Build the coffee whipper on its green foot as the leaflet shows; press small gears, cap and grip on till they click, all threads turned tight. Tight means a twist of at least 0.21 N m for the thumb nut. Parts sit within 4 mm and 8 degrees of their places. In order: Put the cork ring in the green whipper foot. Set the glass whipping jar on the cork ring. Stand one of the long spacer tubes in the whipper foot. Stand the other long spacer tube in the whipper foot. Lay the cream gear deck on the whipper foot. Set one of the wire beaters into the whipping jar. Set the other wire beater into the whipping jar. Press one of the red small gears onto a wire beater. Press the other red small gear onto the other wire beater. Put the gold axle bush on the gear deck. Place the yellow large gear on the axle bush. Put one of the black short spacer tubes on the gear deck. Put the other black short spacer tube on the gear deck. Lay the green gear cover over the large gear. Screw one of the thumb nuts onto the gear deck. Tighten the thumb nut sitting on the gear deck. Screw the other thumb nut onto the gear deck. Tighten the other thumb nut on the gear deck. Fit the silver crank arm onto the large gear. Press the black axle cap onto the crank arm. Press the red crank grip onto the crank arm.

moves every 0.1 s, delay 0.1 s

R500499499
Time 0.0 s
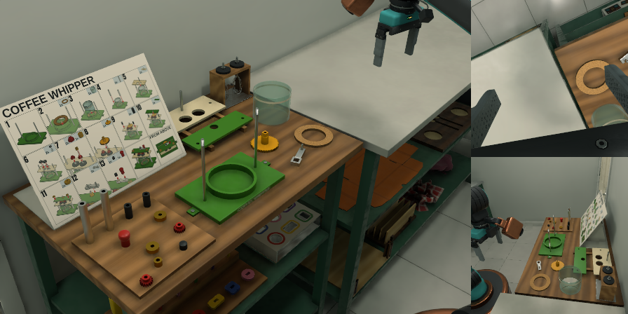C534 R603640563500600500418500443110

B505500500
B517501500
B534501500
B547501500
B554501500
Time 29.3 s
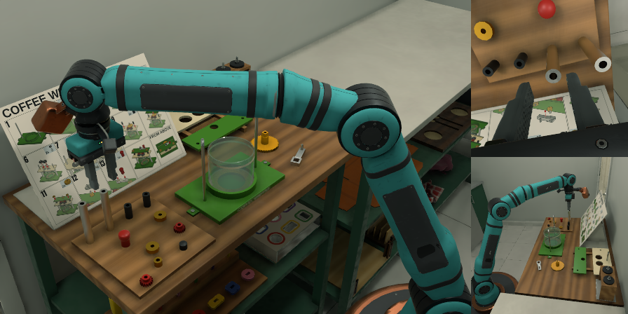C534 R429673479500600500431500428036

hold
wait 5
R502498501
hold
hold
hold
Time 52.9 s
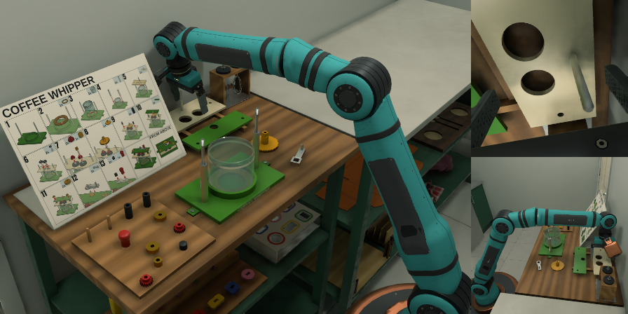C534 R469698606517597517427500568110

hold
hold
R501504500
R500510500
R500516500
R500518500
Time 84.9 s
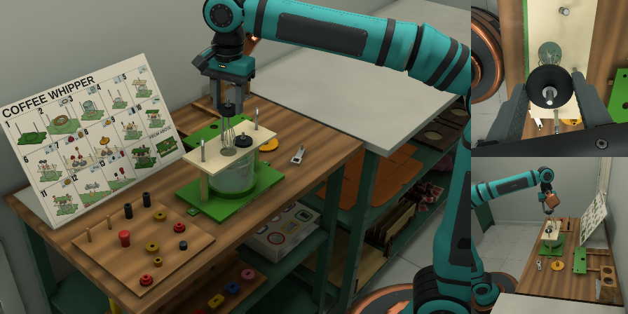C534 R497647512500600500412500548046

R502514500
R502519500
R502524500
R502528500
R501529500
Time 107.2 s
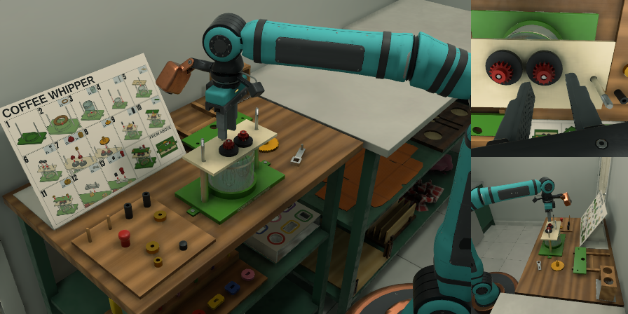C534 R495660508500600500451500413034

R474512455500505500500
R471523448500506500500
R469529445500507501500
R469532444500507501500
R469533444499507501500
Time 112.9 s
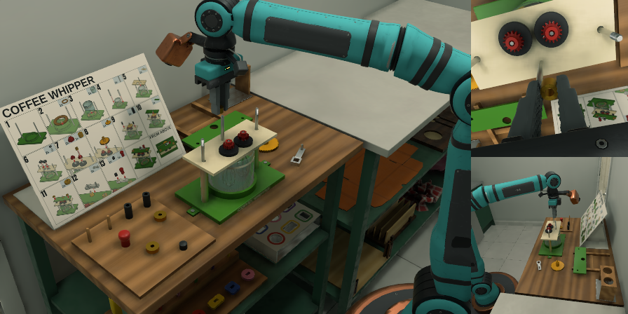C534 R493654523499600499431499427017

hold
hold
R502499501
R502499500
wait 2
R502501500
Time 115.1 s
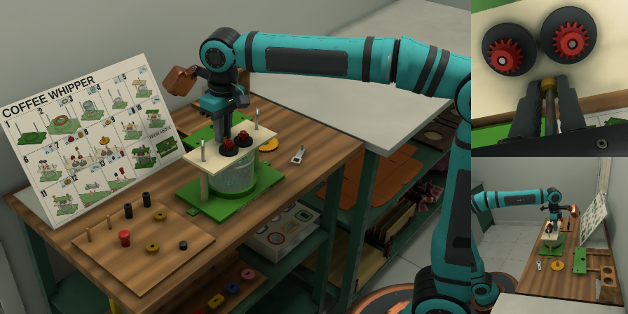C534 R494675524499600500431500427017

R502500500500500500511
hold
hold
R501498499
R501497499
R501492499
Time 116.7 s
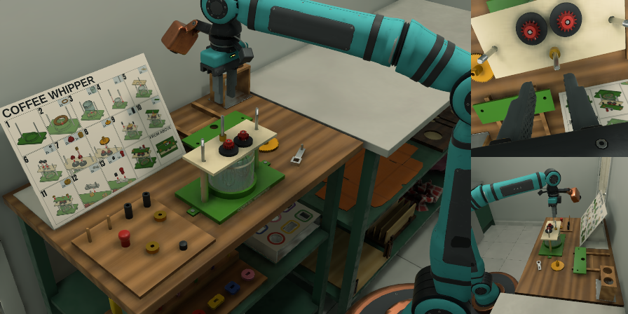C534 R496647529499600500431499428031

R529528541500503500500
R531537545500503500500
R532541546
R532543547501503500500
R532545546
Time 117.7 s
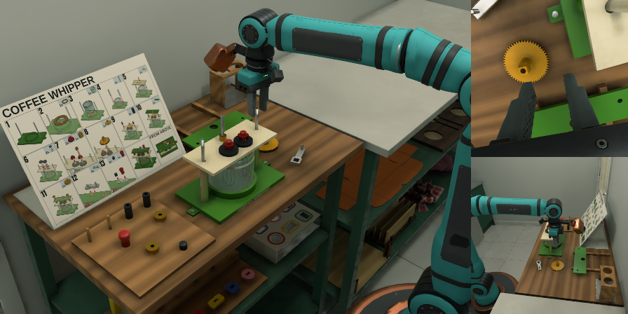C534 R519680562500600500426500433031

R517543524
R512533517500501500500
R508523510
R504513505
hold
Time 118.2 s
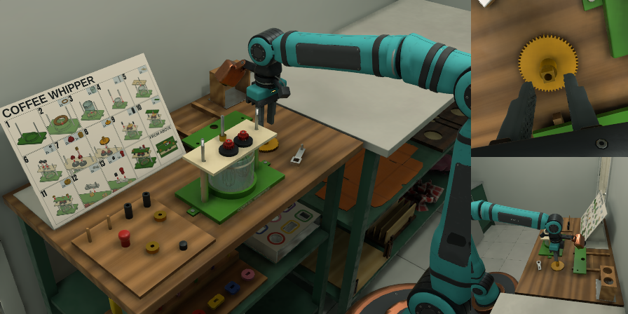C534 R523693568500600499425499434031

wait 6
R500499499
hold
hold
R501503499
R501508499500499500500
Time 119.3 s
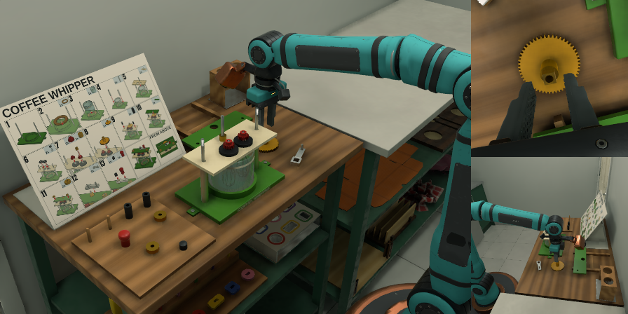C534 R523694569500600500425500434031

R501513499
R500516499
R501514499
R501510499
R501505499
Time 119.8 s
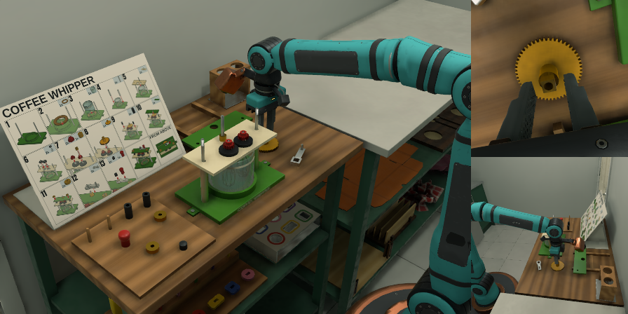C534 R523699568500600500426500433031

hold
hold
hold
R501499500500500500476
hold
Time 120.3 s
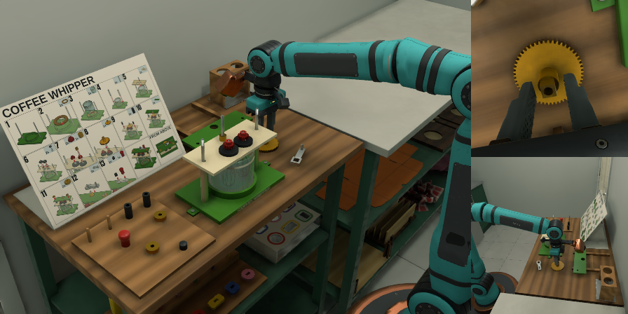C534 R523700568500600500425500433030

hold
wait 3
R501495499
R500490498
R498479495
R496465492
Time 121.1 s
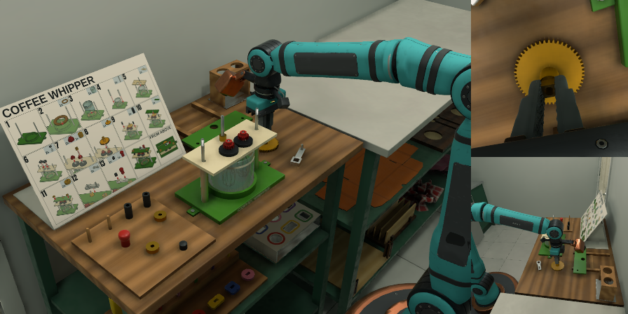C534 R523699568500600500425500433013

R494451488500499500500
R491440485
R489433482
R488429480500499500500
R487428477
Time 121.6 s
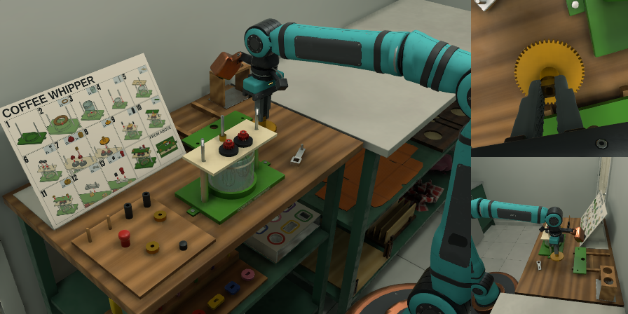C534 R520679563500600500426500433013

R486429475500498500500
R483433471
R479439466500498500500
R475449460500498500500
R471461453500498500500
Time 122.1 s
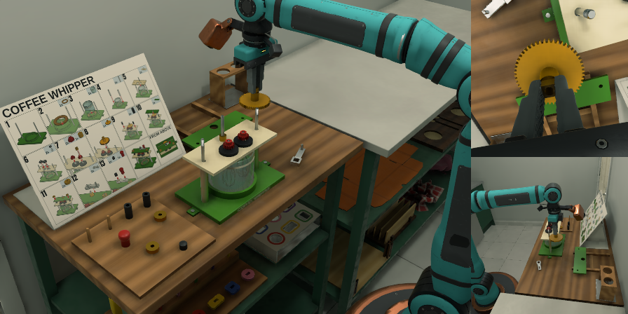C534 R513653553500600500427500431013

R467473447499497500500
R464483442499497500500
R466491444499497501500
R470497450
R477501461500498501500
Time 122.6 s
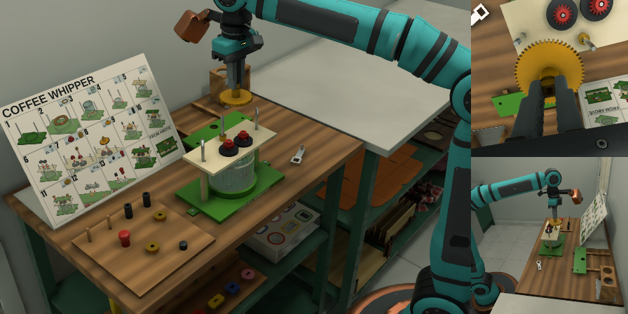C534 R499645533501600500430501428013

R485504474
R492505486
R497503493
hold
hold
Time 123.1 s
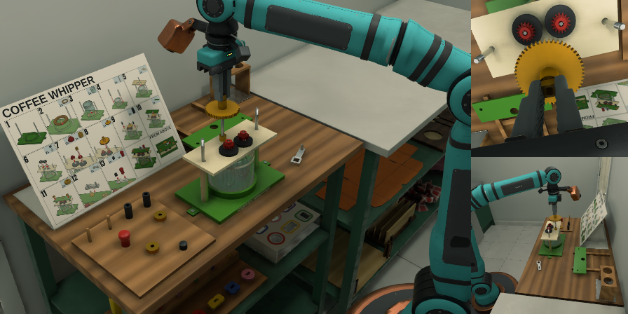C534 R494646524500600500431500427013

hold
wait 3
R502498501
hold
hold
R502499500
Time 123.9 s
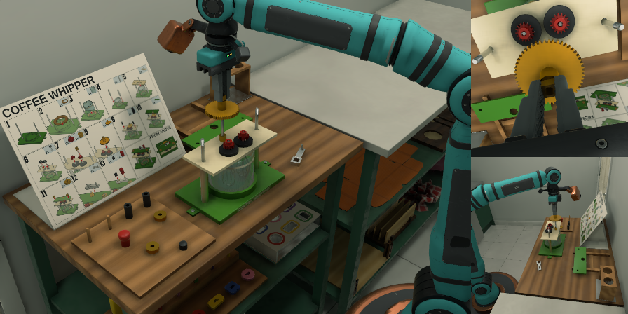C534 R494646525500600500431500427013

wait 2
R502500499
R502502499
R502505499
R502508499
R502512500
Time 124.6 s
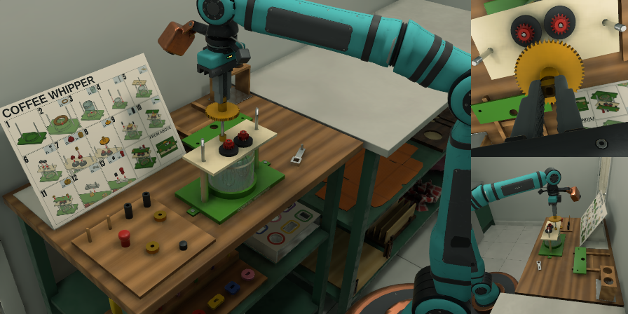C534 R494648524500600500431500427013

R502516500
R502521500
R502524500
R502526499
R501526500
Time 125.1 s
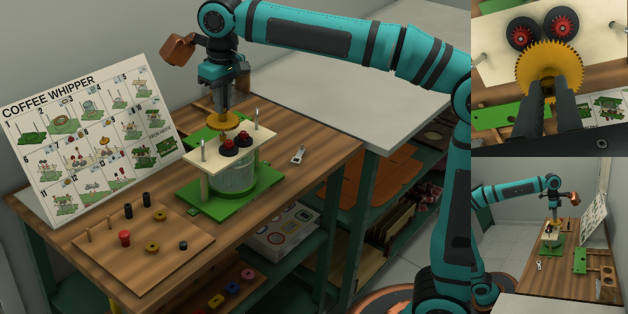C534 R494656524500600500431500427013

R501522499
R501516500
R502510500
R502504500
hold
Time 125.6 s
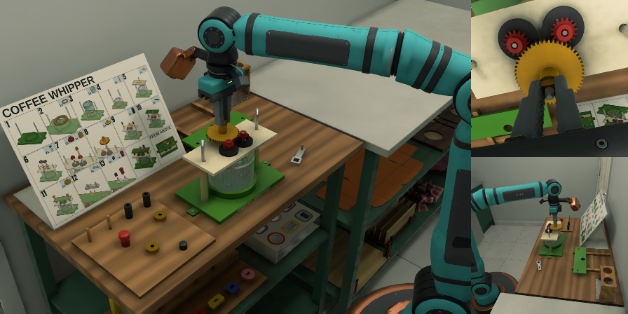C534 R494663524500600500431500427013

hold
R502500499500500500515
hold
hold
R501498500
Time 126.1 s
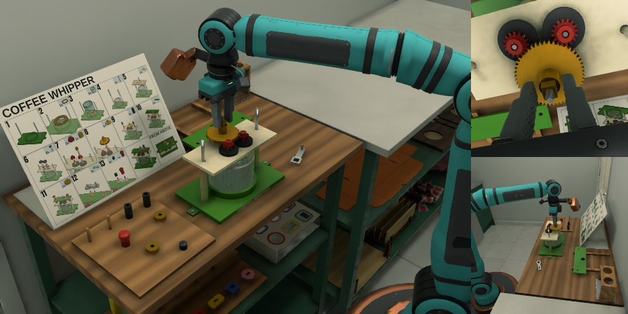C534 R494664524500600500431500427028

R501497500
R501492500
R501485500
R501471500
R500460499500499500506
R495458496500497500500
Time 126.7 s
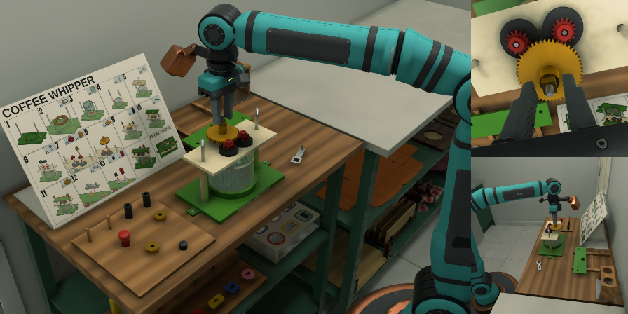C534 R494659524500600500431500427031

R488465492500493500500
R477486486500488500500
R467508481500483500500
R459528476500480500500
R455540473499478500500
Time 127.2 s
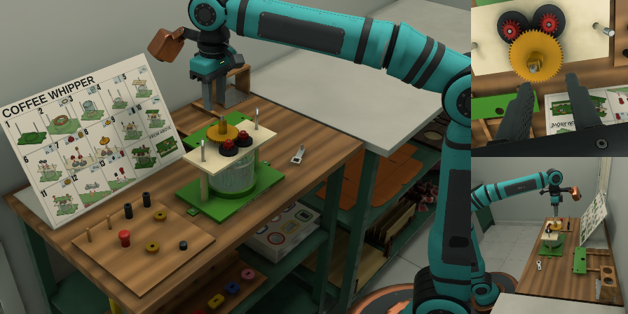C534 R486651520500600501441500419034

R453547472499477500500
R453550472499476500500
R452551472500476501500
R452551471500476501500
R453551471500476501500
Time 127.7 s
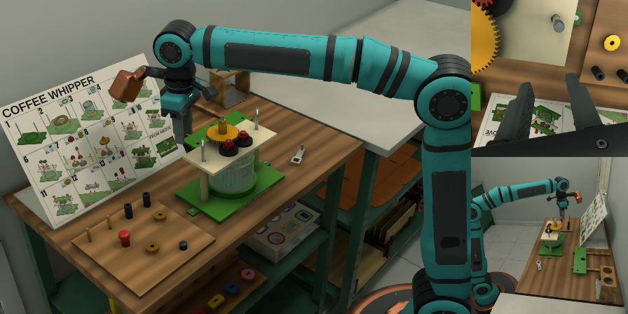C534 R467670510501600500470500405034

R454550472499477500500
R459547476499479500500
R466541480499483501500
R477531486500488501500
R486522491500492501500
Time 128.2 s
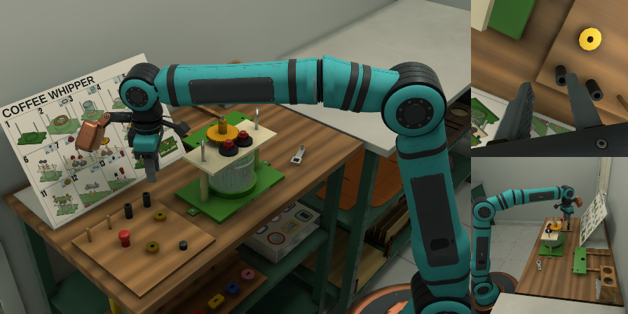C534 R450689501501600500498500400034

R494512495
hold
hold
hold
hold
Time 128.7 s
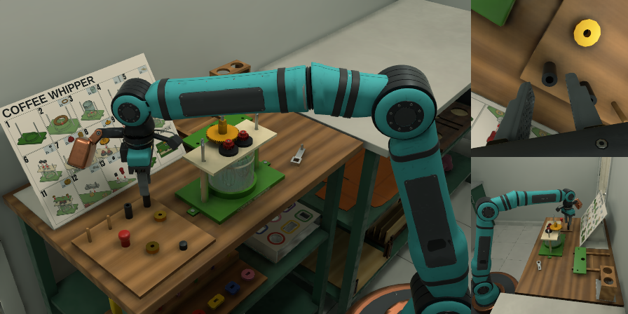C534 R447693499500600500503500400034

R501504500
R500510500
R500518500
R501521500
R501519500
R502513500
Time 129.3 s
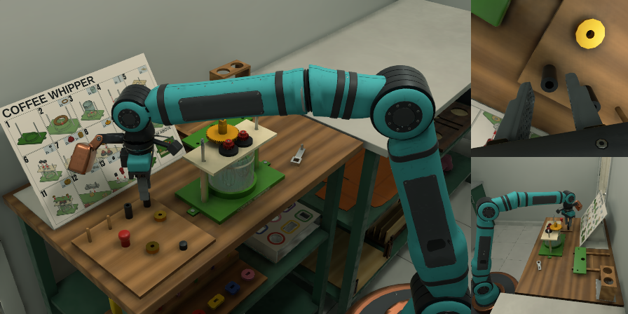C534 R447699499500600500503500400034

hold
hold
hold
R501499499500501500475
hold
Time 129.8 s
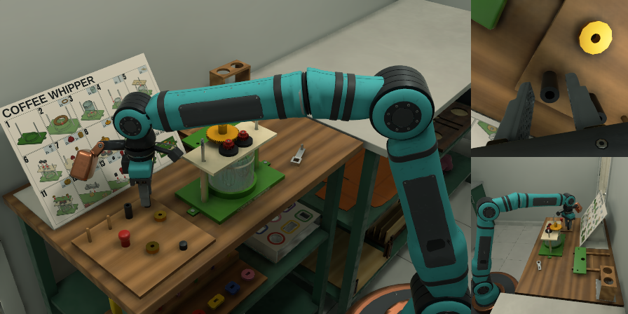C534 R447701499500600500503500400034

hold
hold
R501498500
R501496500
R501493500
R502487500
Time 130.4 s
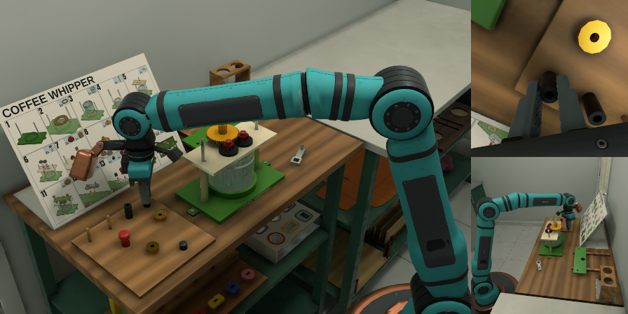C534 R447701499500600500502500400017

R502480500
R502469500
R504459500
R510450501
R518443501
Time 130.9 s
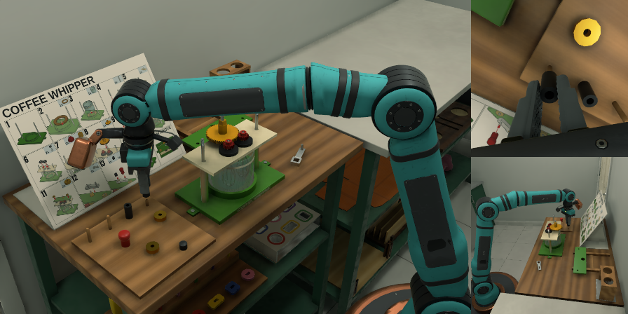C534 R448690499500600500502500400017

R530441503
R540440504
R548442505
R552443505
R554445505
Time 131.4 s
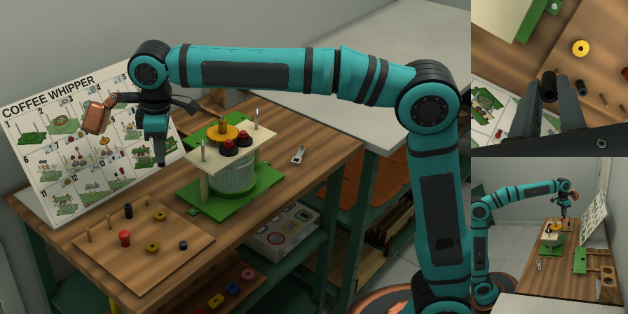C534 R462668501500600500502500400017

R554449505
R550458505500499500500
R543468504
R531482502
R520492501
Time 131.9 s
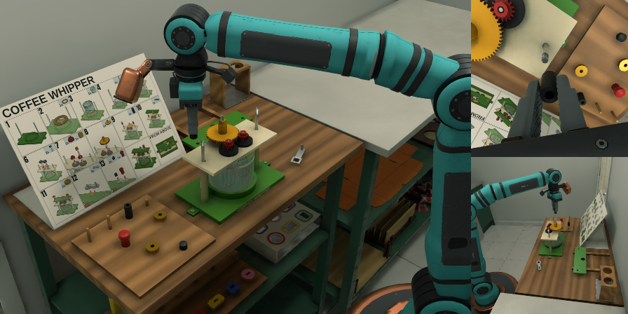C534 R480652502500600500503500400017

hold
hold
R503499500
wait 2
R502500500
R502503500
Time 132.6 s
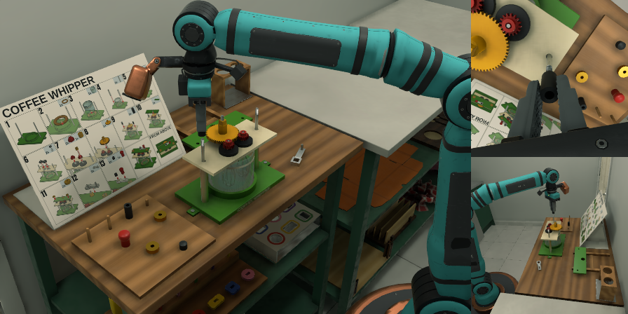C534 R482652502500600500503500400017

R502506500
R502510500
R502514500
R502518500
R502523500
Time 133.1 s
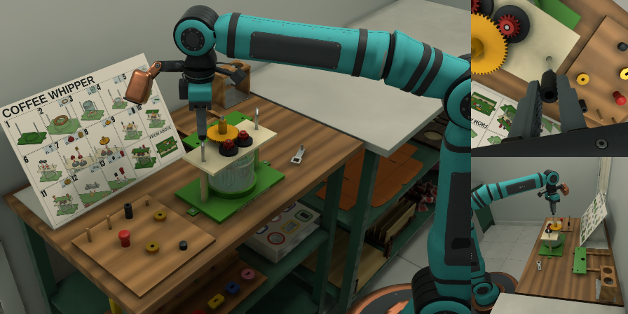C534 R482656502500600500503500400017

R502527500
R501528500
R501528500
R501523500
R502518500
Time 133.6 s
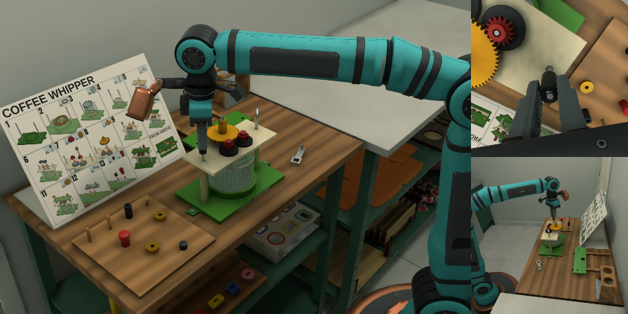C534 R482667502500600500503500400017

R502510500
R502505500
hold
hold
R501500500500500500513
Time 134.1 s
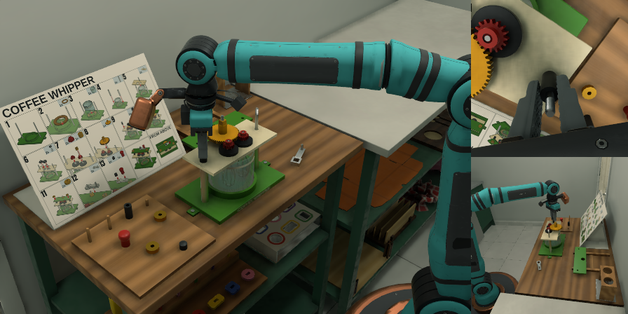C534 R483671502500600500503500400017

hold
hold
R502498499
R502497499
R502492499
R501484500
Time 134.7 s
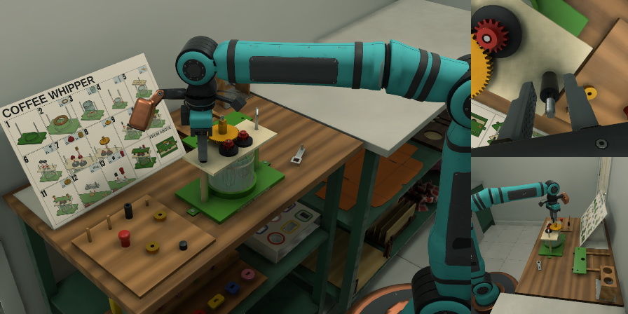C534 R483671502500600500503500400030

R501470500
R501456500
R499447499
R496446498500500500504
R487461495
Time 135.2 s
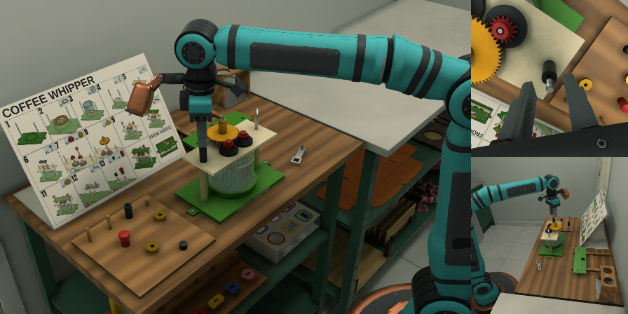C534 R482657502500600500503500400031

R478482492
R467509489
R458530486
R453545484
R450552483
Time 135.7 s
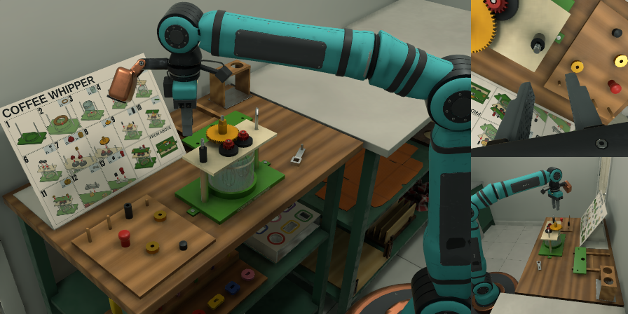C534 R471656499500600500503500400034

R450554483
R449555483
R450554483
R451553483
R457549485
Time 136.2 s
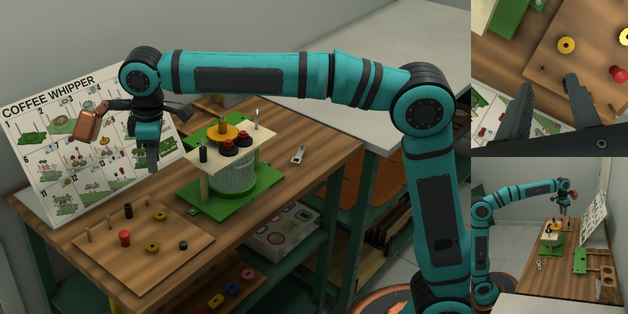C534 R451677493501600500503500400034

R464543488
R475533492
R485523494
R493513496
hold
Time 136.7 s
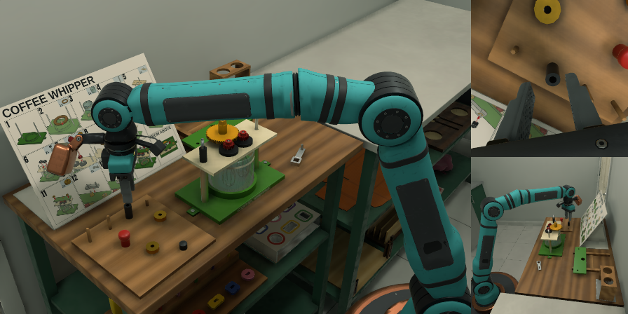C534 R439692489500600500503500400034

R500501499
hold
hold
hold
R501504500
R500510500
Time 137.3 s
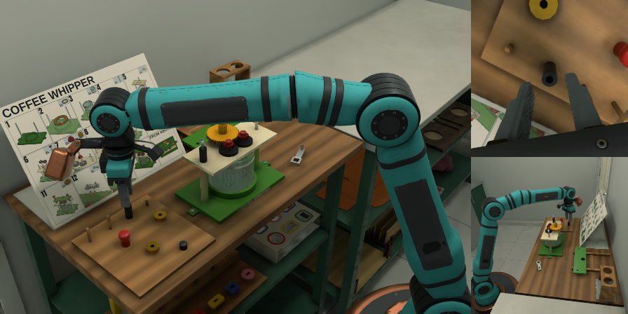C534 R438693489500600500503500400034

R500518500
R500521500
R501518500
R502512500
R502507500
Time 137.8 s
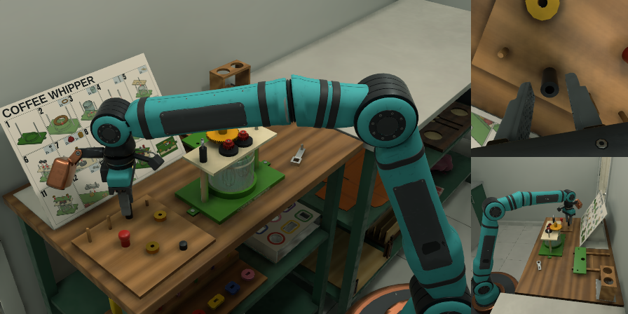C534 R438701489500600500503500400034

hold
hold
hold
R501498499500501500475
hold
hold
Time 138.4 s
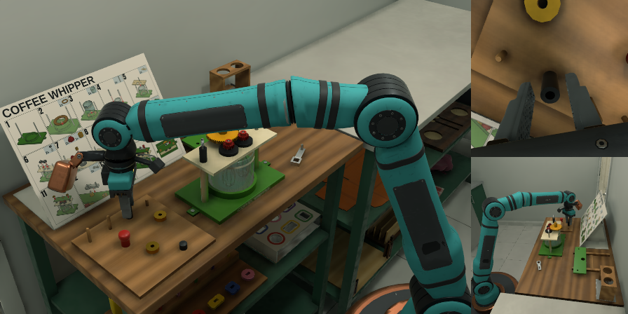C534 R438702489500600500502500400034

hold
hold
hold
hold
hold
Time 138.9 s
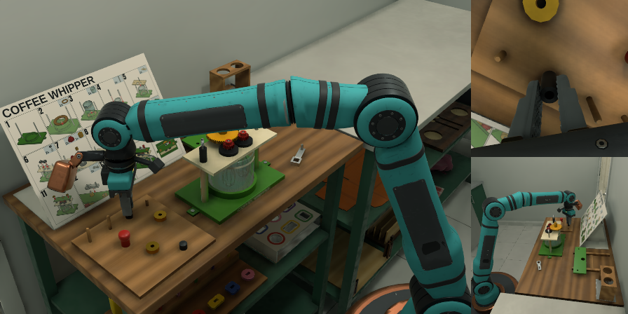C534 R438702489500600500502500400017

R501497500
R501495500
R501490500
R501485500
R502477500
R502468500
R505458502
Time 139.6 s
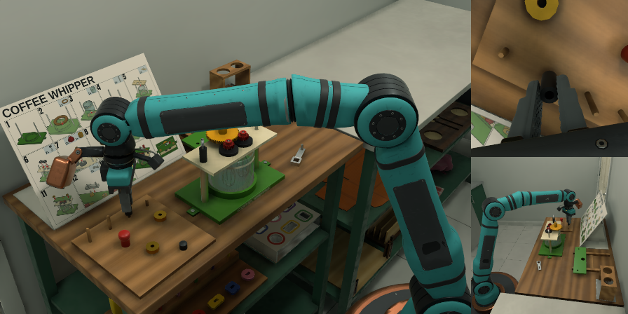C534 R438697489500600500502500400017

R510451505
R519450511
R530451518
R540455525
R548459530
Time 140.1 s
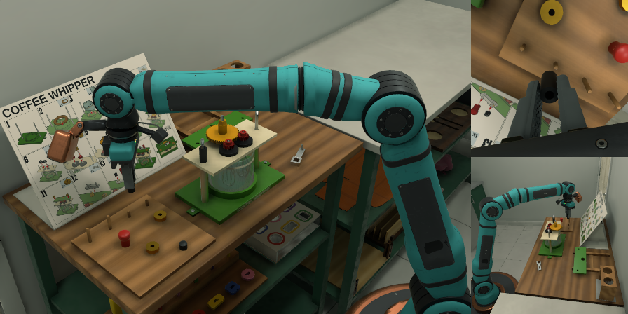C534 R443680492500600500502500400017

R552462533
R555464533
R555465534
R556464534
R556464534
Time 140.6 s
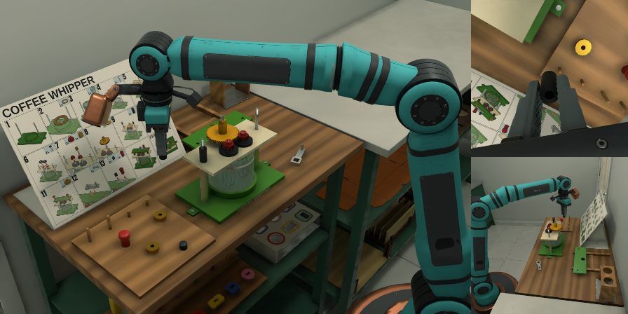C534 R463665505500600500502500400017

R556464535
R556466535
R556470535
R558475535
R559482536
